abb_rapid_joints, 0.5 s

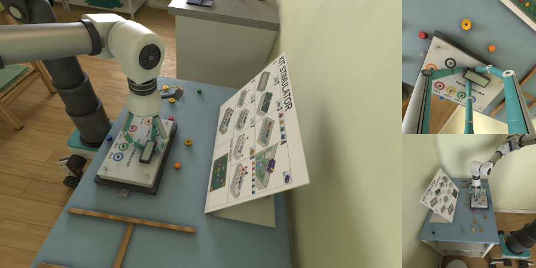R joints 52 61 -79 115 63 -81 145, 463 -308 62, -3 -4 -100, 1 -100 4, 39, tips 0 -26 199, 22 13 199, -23 13 200. Torso joints 480. Base. Camera 627 -631 557, -4 62 -78, 98 16 8
MoveAbsJ [52.3,60.6,-79.0,115.3,63.3,-81.0,145.5], vmax, fine, tool0;
g_MoveTo 39.1;
Set_thumb [0.0,-25.7,199.2];
Set_index [22.3,12.9,199.3];
Set_middle [-22.8,13.3,199.8];
Set_torso [480.4];
Set_base [0.0,0.0,0.0];

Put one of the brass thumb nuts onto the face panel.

MoveAbsJ [57.2,60.1,-80.8,115.0,66.4,-79.6,117.2], vmax, fine, tool0;
g_MoveTo 11.8;
Set_thumb [0.0,-18.6,197.6];
Set_index [12.6,7.2,196.7];
Set_middle [-12.0,7.1,196.8];
